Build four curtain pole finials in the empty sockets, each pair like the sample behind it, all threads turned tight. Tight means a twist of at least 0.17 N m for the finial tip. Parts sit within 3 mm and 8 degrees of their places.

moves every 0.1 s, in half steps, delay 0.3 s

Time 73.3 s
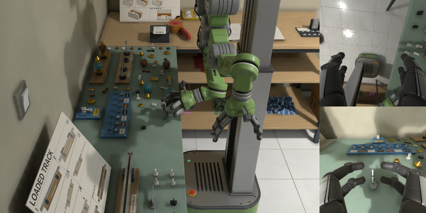C533 R504737606409541498498500600033t519476631i518524631m482525631r482475630e558691682 L566701511500600500400500493126t518574647i518426647m482426647r482574647e560664583

R504480502500500464500
R504478500502500462500
R504478502502500462500
R504478502500500464500
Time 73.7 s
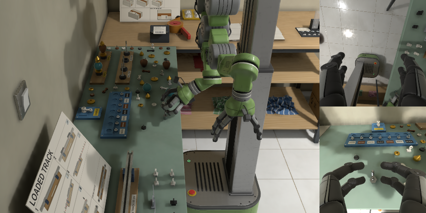C533 R505735606423563498498500600033t519476631i518524631m482525631r482475630e557688684 L566701511500600500400500493126t518574647i518426647m482426647r482574647e560664583

R504478502500500464500
R504478500500500464500
R504478500500500466500
R506480502502502466500
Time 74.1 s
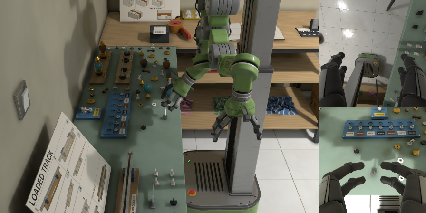C533 R506732606442582499498500600033t519476631i518524631m482525631r482475630e555685683 L566701511500600500400500493126t518574647i518426647m482426647r482574647e560664583

R506482502502502464500
R506482502502500462500
R506480502500500464500
R506480502500500464500
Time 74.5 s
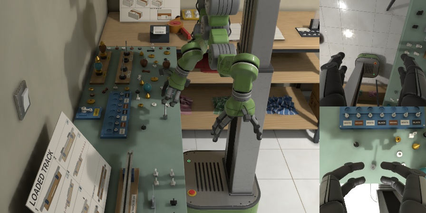C533 R508728606465594500498500600033t519476631i518524631m482525631r482475630e551681679 L566701511500600500400500493126t518574647i518426647m482426647r482574647e560664583

R506480502500500464500
R506484502500500472500
R504492502
hold
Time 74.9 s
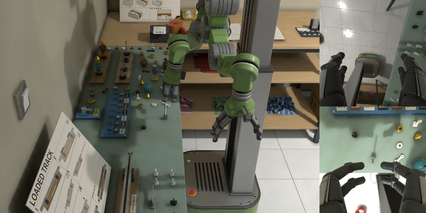C533 R510724606490600500498500600033t519476631i518524631m482525631r482475630e546677675 L566701511500600500400500493126t518574647i518426647m482426647r482574647e560664583

hold
hold
hold
Rt500494506i500506506m500505506r500495506
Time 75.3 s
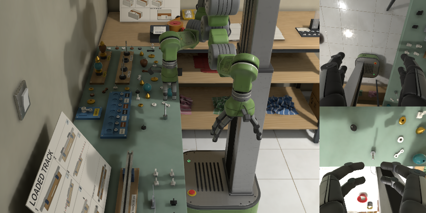C533 R511723606500600500498500600033t519476631i518524631m482525631r482475630e544676674 L566701511500600500400500493126t518574647i518426647m482426647r482574647e560664583

Rt500482513i500521514m500520514r500480514
Rt500465516i500538516m500538516r500462516
Rt500459510i500542510m500542510r500458510
Rt500469503
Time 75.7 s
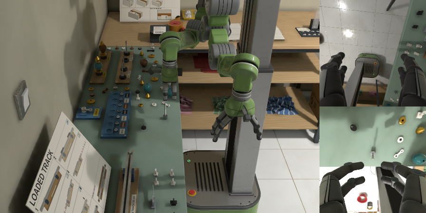C533 R511723606500600500498500600046t519469637i518531637m482531637r482469637e544676674 L566701511500600500400500493126t518574647i518426647m482426647r482574647e560664583

Rt500483499i500515499m500515499r500485499
hold
hold
R500504504500498498500t500504500i500497500m500497500r500504500
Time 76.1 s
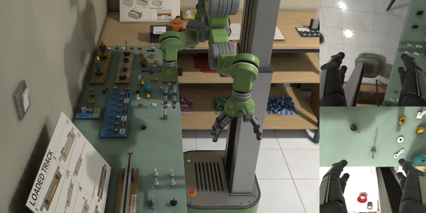C533 R511723606499600500498500600126t519428647i518572647m482573647r482427647e544676674 L566701511500600500400500493126t518574647i518426647m482426647r482574647e560664583

R502508504500496498500t500510500i500491500m500491500r500510500
R502506504500496500500t500512500i500488500m500488500r500512500
Rt500510500i500489500m500489500r500512500
Rt500507500i500489500m500489500r500512500
Rt500505500i500489500m500489500r500512500
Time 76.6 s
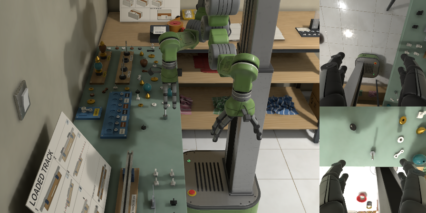C533 R511724606500600500496500600119t519433647i518568647m482568647r482433647e544676674 L566701511500600500400500493126t518574647i518426647m482426647r482574647e560664583

Rt500505500i500489500m500489500r500512500
Rt500506500i500489500m500489500r500512500
Rt500507500i500489500m500489500r500512500
Rt500508500i500489500m500489500r500512500
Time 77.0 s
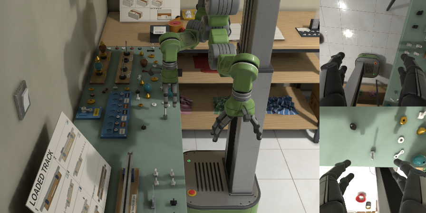C533 R511724606500600500495500600096t519442647i518554647m482554647r482447647e545676674 L566701511500600500400500493126t518574647i518426647m482426647r482574647e560664583

Rt500508500i500489500m500489500r500512500
Rt500509500i500488500m500488500r500512500
Rt500509500i500488500m500488500r500512500
Rt500509500i500488500m500488500r500512500
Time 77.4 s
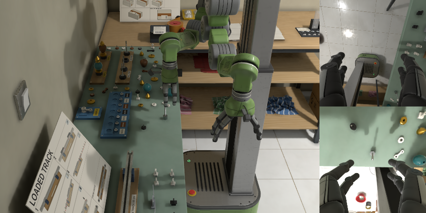C533 R511724606500600500495500600075t519451647i518542647m482542647r482461647e545676674 L566701511500600500400500493126t518574647i518426647m482426647r482574647e560664583

Rt500511500i500487500m500487500r500512500
Rt500512500i500487500m500487500r500507500
Rt500513500i500494500m500494500r500505500
Rt500513500i500495500m500494500r500504500
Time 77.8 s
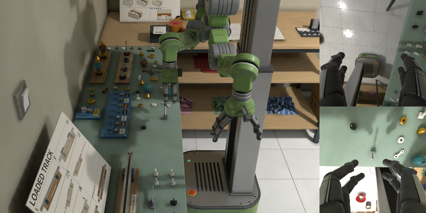C533 R511724606500600500495500600053t519460647i518530647m482530647r482473647e545676674 L566701511500600500400500493126t518574647i518426647m482426647r482574647e560664583

R500500502t500503499i500496499m500496499r500503499
R500512502t500505498i500490497m500490497r500509497
R502528502t500505500i500499500m500499500r500501500
R502550502t500505499i500497499m500497499r500503499
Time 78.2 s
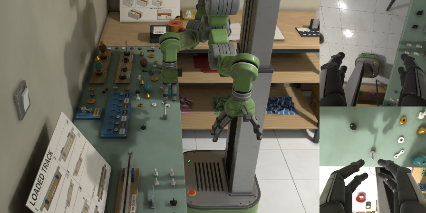C533 R511724606500600500495500600026t519477647i518519647m482519647r482481647e545676674 L566701511500600500400500493126t518574647i518426647m482426647r482574647e560664583

R500566502t500506498i500494498m500494498r500506498
R500568502t500501500i500503501m500503501r500498501
R502562502i500504501m500504501
R502546502
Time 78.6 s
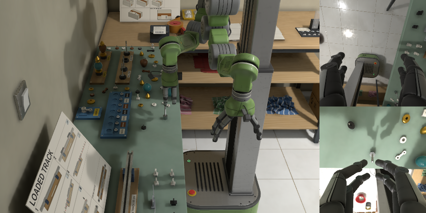C533 R511732606500600501495499600016t519482646i518514646m482514646r482485645e545680675 L566701511500600500400500493126t518574647i518426647m482426647r482574647e560664583

R502530502
R500514502
hold
hold
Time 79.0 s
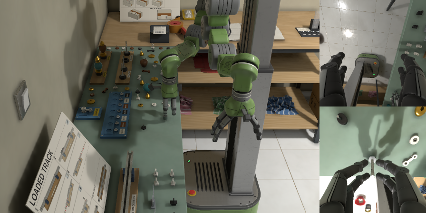C533 R511743606500600501496499600018t519482646i518516646m482516646r482484646e545683675 L566701511500600500400500493126t518574647i518426647m482426647r482574647e560664583

Rt500502500i500498500m500498500r500502500
Rt500505500i500495500m500496500r500505500
Rm500496500
Rt500505500i500495500m500495500r500505500
Rt500505500i500495500m500495500r500505500
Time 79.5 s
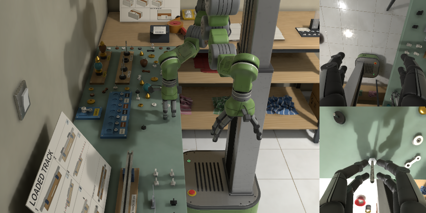C533 R511745606500600500495500600017t519483646i518516647m482516646r482484647e545684675 L566701511500600500400500493126t518574647i518426647m482426647r482574647e560664583

Rt500505500i500495500m500495500r500505500
Rt500505500i500499500m500495500r500505500
Rt500499500m500495500r500505500
Ri500500499m500495500
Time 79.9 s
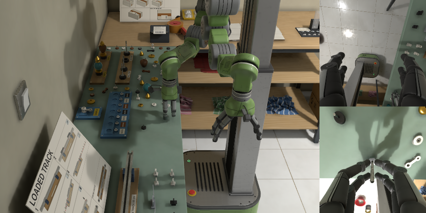C533 R511745606500600500495500600006t519489647i518511647m482511646r482490647e545684675 L566701511500600500400500493126t518574647i518426647m482426647r482574647e560664583

Rt500505498i500492497m500496498r500505498
Rt500509497i500488495m500492495r500509495
Rt500510496i500487495m500491494r500510494
Rr500510495
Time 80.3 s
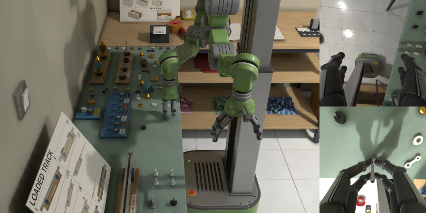C533 R511745606500600500495500600006t519489647i518511647m482507647r482493647e545684675 L566701511500600500400500493126t518574647i518426647m482426647r482574647e560664583

Rt500505498i500492497m500494498r500506497
Rt500504499i500494498m500496499r500504498
hold
hold
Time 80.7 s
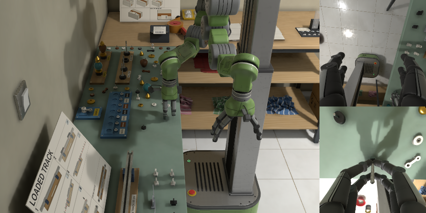C533 R511745606500600500495500600000t519492646i518509646m482507645r482495646e545684675 L566701511500600500400500493126t518574647i518426647m482426647r482574647e560664583

R500480508500502500500
R496462518
R484448544500506500500
R473448572500508500500t500505498i500492497m500494498r500506498
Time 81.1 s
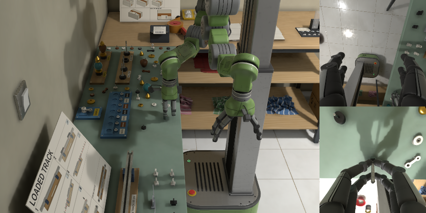C533 R511744607500600500496500600001t519492647i518509647m482507646r482494646e545683676 L566701511500600500400500493126t518574647i518426647m482426647r482574647e560664583

R465456594500512500500t500506497i500490496m500492497r500508497
R461466604502512500500t500507496i500489495m500491496r500509496
R457480610502514500500t500508496i500488495m500490495r500510495
R457492612502514500500t500509496i500487494m500489494r500511494
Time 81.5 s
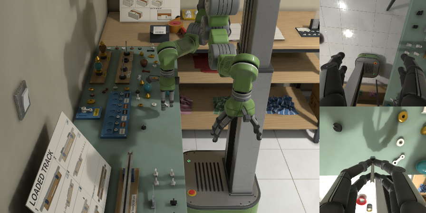C533 R507734617500600499500501600001t519492647i518509646m482507646r482494646e547682684 L566701511500600500400500493126t518574647i518426647m482426647r482574647e560663583

R457498614502514500500i500486494r500512494
R457498612502514500500m500489495
R457498614502514500500
R457500614502514500500
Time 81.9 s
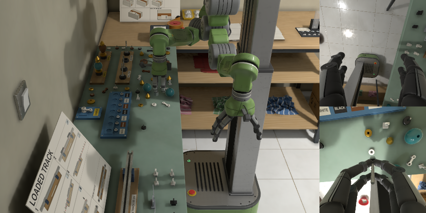C533 R498730639500600499510501599000t519493646i518508646m482506645r482495646e552681695 L566701511500600500400500493126t518574647i518426647m482426647r482574647e560664583

R457500614502514502500
R457500614502514502500
R457502614502514500500
R455502614502514500500
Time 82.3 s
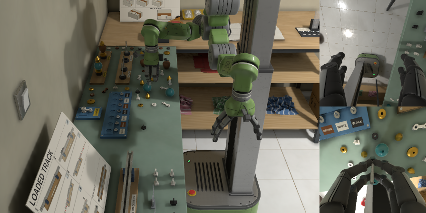C533 R489730662501600499520501598000t519492646i518508646m482506646r482495646e556680700 L566701511500600500400500493126t518574647i518426647m482426647r482574647e560664583

R455500614502514500500
R457500614502514500500
R457500614502514502500
R455500614504514502500
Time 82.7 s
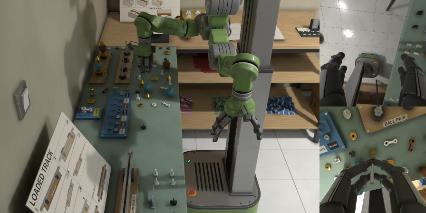C533 R480730685501600499530501595000t519492646i518508646m482506646r482495646e554679701 L566701511500600500400500493126t518574647i518426647m482426647r482574647e560664583

R457500614504514500500
R457502614502514500500
R459504612502514502500
R461506604502514502500
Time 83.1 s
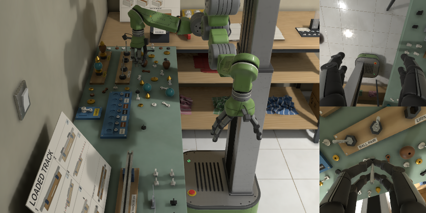C533 R471730708500600500540500592000t519492646i518508646m482506646r482495646e545678703 L566701511500600500400500493126t518574647i518426647m482426647r482574647e560664583

R469506582502510500500
R479504558502506500500
R490502530502504502500
Rt500508497i500489496m500491496r500510496e496488504
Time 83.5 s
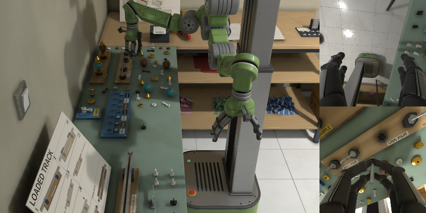C533 R463731730501600500549500587000t519492646i518508646m482506646r482495646e535677709 L566700511500600500400500493126t518574647i518426647m482426647r482574647e560664583

R500498502t500505498i500493497m500495498r500506498
Rt500504498i500494497m500496498r500504498
Ri500494497
hold
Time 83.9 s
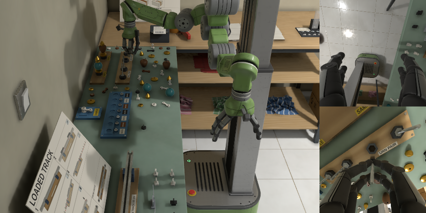C533 R461732735500600500551500586000t519492647i518508647m482506646r482495646e533676710 L566700511500600500400500493126t518574647i518426647m482426647r482574647e560664583

R490504506500498500500i500494498
R480510512
R474518516
R476522516
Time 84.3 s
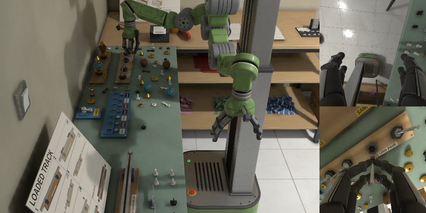C533 R460732736500600500550500586001t519492647i518509646m482507646r482494646e532676710 L566700511500600500400500493126t518574647i518426647m482426647r482574647e560664583

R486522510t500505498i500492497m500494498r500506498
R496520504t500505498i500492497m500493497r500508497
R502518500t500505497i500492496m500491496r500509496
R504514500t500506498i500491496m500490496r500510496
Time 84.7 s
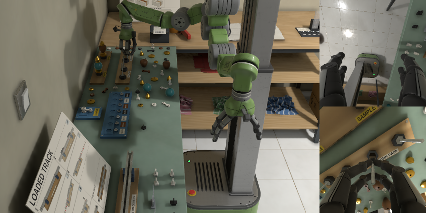C533 R455736739501600500550499587000t519494646i518507646m482507646r482494646e527676713 L566700511500600500400500493126t518574647i518426647m482426647r482574647e560664583

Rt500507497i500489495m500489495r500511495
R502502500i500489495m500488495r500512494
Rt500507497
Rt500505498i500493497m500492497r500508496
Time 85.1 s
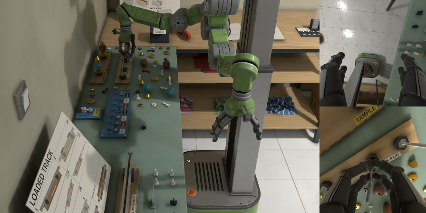C533 R455740739500600500550499587000t519494646i518506646m482507646r482495646e527678712 L566700511500600500400500493126t518574647i518426647m482426647r482574647e560664583

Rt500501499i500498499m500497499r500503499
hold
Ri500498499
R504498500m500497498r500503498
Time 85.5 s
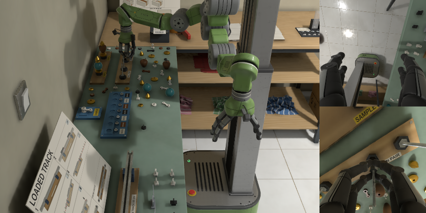C533 R455740739500600500550499587000t519494646i518506646m482507646r482495646e527678712 L566700511500600500400500493126t518574647i518426647m482426647r482574647e560664583

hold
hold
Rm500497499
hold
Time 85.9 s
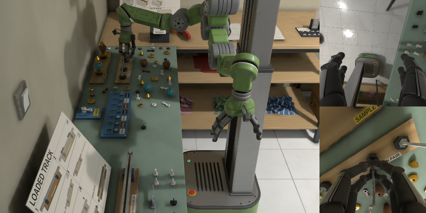C533 R455740739500600500550499587000t519493646i518507646m482507646r482494646e528678712 L566700511500600500400500493126t518574647i518426647m482426647r482574647e560664583

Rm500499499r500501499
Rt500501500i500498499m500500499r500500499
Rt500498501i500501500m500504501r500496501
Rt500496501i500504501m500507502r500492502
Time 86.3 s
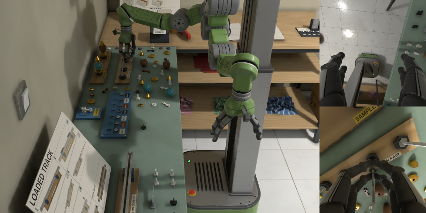C533 R455740739500600500550499587000t519493646i518507646m482506645r482495645e528678712 L566700511500600500400500493126t518574647i518426647m482426647r482574647e560664583

Rt500496501i500505501m500508502r500491502
Rt500497500
Ri500502500m500502500r500497500
R502504500r500499500
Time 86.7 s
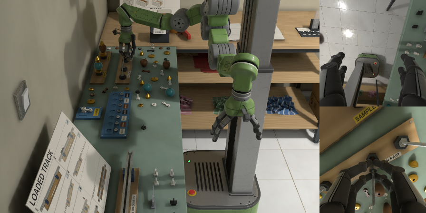C533 R455740739500600500550499587002t519491647i518509646m482510646r482491646e528678712 L566700511500600500400500493126t518574647i518426647m482426647r482574647e560664583

R504510498m500499500r500501500
R504512498m500499500
R504512500500498500500m500498500r500502500
R502514502
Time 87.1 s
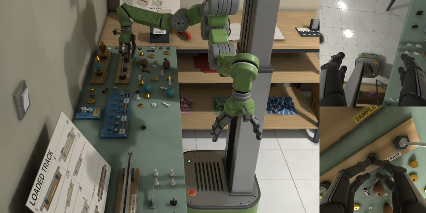C533 R455740738500600500550499587007t519489646i518511646m482514647r482486647e528678712 L566700511500600500400500493126t518574647i518426647m482426647r482574647e560664583

R502516500
R502516500m500499500r500501500
R504520502i500499499m500498499r500502499
R504526504t500502500i500494498m500493498r500507498
